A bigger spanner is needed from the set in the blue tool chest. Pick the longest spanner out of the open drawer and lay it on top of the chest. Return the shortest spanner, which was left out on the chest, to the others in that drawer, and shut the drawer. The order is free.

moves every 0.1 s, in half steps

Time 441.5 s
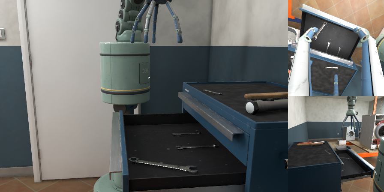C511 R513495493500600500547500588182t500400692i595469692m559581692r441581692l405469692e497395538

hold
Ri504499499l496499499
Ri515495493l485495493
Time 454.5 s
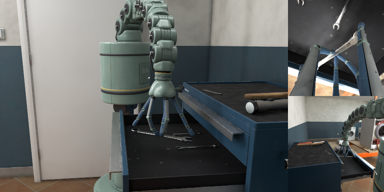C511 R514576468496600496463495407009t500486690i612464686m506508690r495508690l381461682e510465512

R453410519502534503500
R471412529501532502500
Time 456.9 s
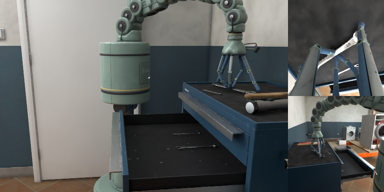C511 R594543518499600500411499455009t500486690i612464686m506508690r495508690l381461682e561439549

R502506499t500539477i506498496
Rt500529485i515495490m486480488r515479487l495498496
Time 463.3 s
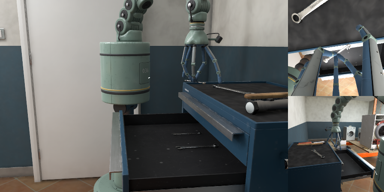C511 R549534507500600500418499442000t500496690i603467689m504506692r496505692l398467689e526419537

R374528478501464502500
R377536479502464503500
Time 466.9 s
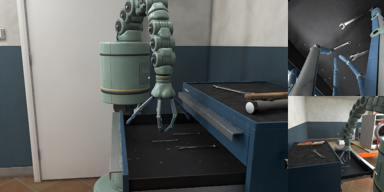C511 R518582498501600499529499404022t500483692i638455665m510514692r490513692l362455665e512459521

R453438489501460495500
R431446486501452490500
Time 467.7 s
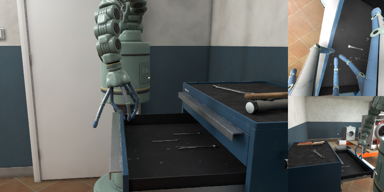C511 R480570491525597502586479453022t500483692i638455665m510514692r490514692l362455665e468451520

R388512477487440480500
R392522481485442479500
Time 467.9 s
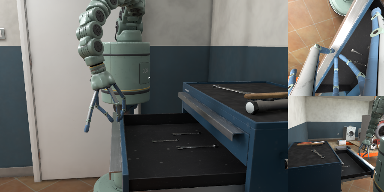C511 R469572489531595504592471473022t500483692i638455665m510514692r490514692l362455665e459456518

R405534483482448478500
R421544485481452481500
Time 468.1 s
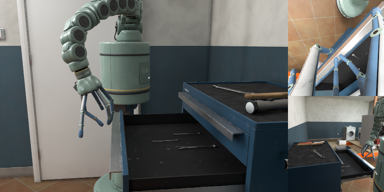C511 R459575487538592504592462492022t500483692i638455665m510514692r490514692l362455665e451465517

R449550489484462486500e433578494
R473548493488474488500
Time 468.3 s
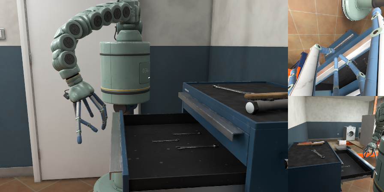C511 R455580486542590506590457506022t500483692i638455665m510514691r490514692l362455665e444474516

R491528496491486494500e468532498
R497512499
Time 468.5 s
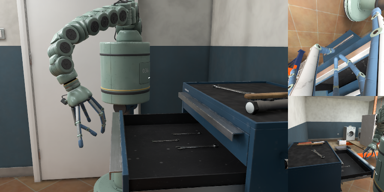C511 R455583486544590506589456510021t500483692i638455665m510514691r490514692l362455665e441480516

hold
hold
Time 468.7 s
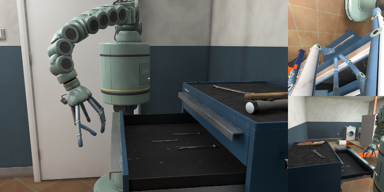C511 R454583486543590505589456511021t500483692i638455665m510514691r490514692l362455665e440478516

hold
hold
R515502502501500497500e495496496
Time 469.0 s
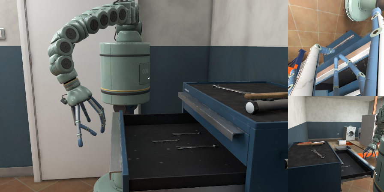C511 R454583486543590505589456511021t500483692i638455665m510514691r490514692l362455665e440478516

R533502504501500495500
R540502504500500493500
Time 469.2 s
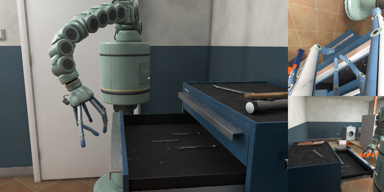C511 R458583486545589505588455510021t500483692i638455665m510514691r490514692l362455665e440477516

R542502507500500493500
R546502507500500493500
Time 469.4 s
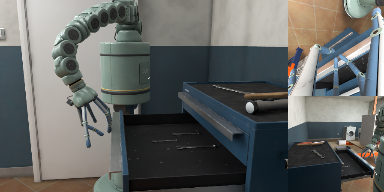C511 R462583487547588505587453510019t500483692i638455665m509512691r491512691l362455665e441477515

R557500505501500490500
R577502507502500487500
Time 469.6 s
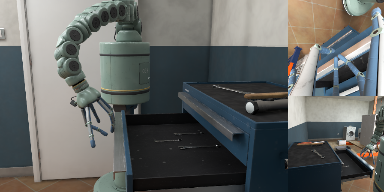C511 R467583487550587505586450510015t500483692i638455665m507510690r493510690l362455665e443477515

R588502510503500486500m504505502r496505502
R592502509502500485500r496506502
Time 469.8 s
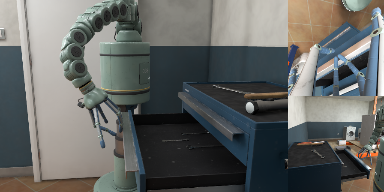C511 R476583488554584506584446509016t500483692i638455665m507510690r493510690l362455665e446477514

R592502509501500486500m505506502
R593502511501500486500m505507503r495507503
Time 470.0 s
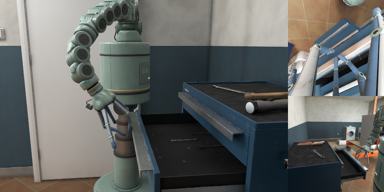C511 R485584489558581506581442509017t500483692i638455665m508511690r492511690l362455665e449478514

R593502511502500485500
R595502510502498485500m505507503r495507503
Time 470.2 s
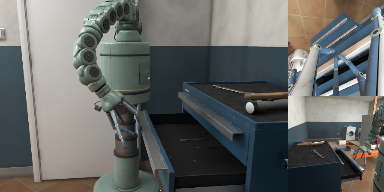C511 R495584490562578507578438509019t500483692i638455665m509512691r491512691l362455665e453479513

R593502511502498485500m505507502
R594502513502500485500r496506502
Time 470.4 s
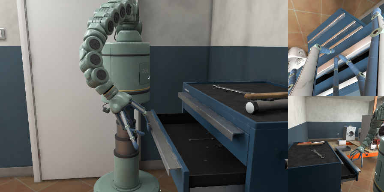C511 R504584491566575508574434509020t500483692i638455665m509513691r491513691l362455665e457481513

R594502513502500485500m504506502
R594502513502500485500r496506502
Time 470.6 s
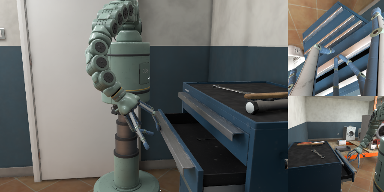C511 R513584493570571508571430508022t500483692i638455665m510514691r490514692l362455665e461483512

R593502511502500485500e537526496
R593502511501500486500
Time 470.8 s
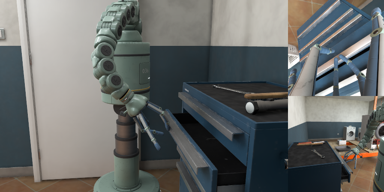C511 R523584494573568509567426507023t500483692i638455665m510514692r490514692l362455665e465485512

R591500510
R583500510500500496500
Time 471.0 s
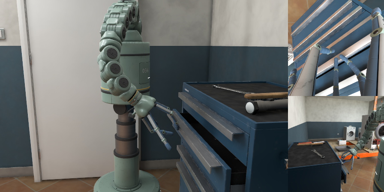C511 R532584495575565509565424507023t500483692i638455665m511515692r489515692l362455665e470487512

R568500508
R548500506m502503501r498503501
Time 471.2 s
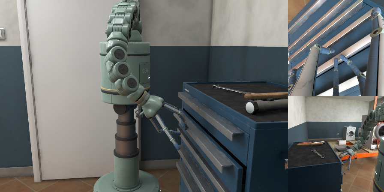C511 R539584496576564509564424507025t500483692i638455665m512516692r488516692l362455665e475487512

R534500505m501502501
R517500501m498498499r501498499
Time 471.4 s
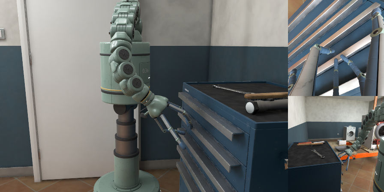C511 R543584496576564509564424508027t500483692i638455665m512517693r488517693l362455665e478487512

Rm498497499r502497499
Rm498498499
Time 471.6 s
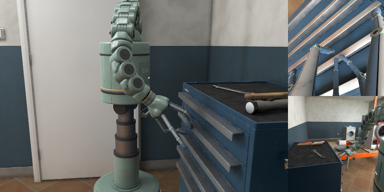C511 R544584496576564509564423508024t500483692i638455665m511515692r489515692l362455665e478487512

Rr501499500
hold
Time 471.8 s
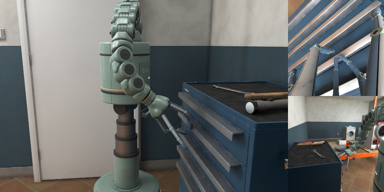C511 R544584496576564509564423508021t500483692i638455665m510514691r490513691l362455665e478487512

R487496498
R469490495
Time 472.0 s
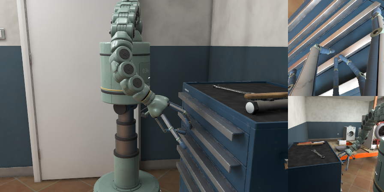C511 R543584496576564509564423508021t500483692i638455665m510513691r490513691l362455665e478486512

R446482493t500495499m503504500r497504500
R432474492t500490499m506509500r494509500
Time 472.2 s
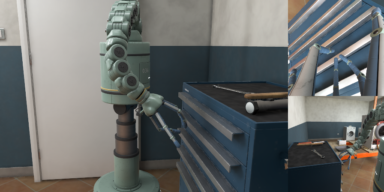C511 R538582496576564509564424507024t500482692i638455665m510514691r490514691l362455665e474485512

R422470491t500485500m509513500r491513500
R419470491t500484500m510514500r490514500
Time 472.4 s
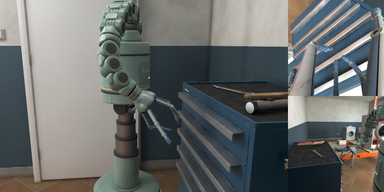C511 R528578494576564508564424508048t500469692i638455665m518524691r482524692l362455665e468482512

R425474492t500483500m510514500r490514500
R439480493t500487500m508511500r492511500
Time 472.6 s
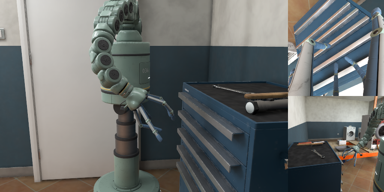C511 R522576494576565508564424508065t500461691i638455665m522531691r478531692l362455665e462479512

R458486497
R481494500
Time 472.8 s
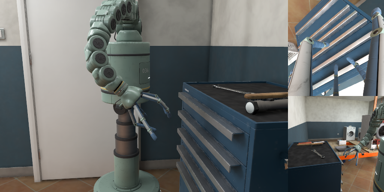C511 R517574493576564509564423507079t500454692i638455665m527537691r473537691l362455665e458478512

hold
hold
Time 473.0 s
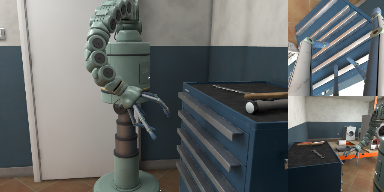C511 R517574493576564509564423507080t500454692i638455665m527537691r473537691l362455665e458478512

hold
hold
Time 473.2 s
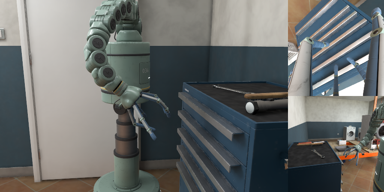C511 R517574493576564509564423507080t500454692i638455665m527537691r473537691l362455665e458478512

hold
hold
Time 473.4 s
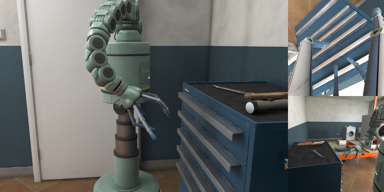C511 R517574493576564509564423508080t500454692i638455665m527537691r473537691l362455665e458478512

hold
hold
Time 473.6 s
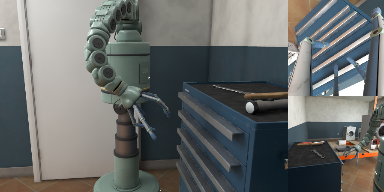C511 R517574493576564509564423508080t500454692i638455665m527537691r473537691l362455665e458478512

done
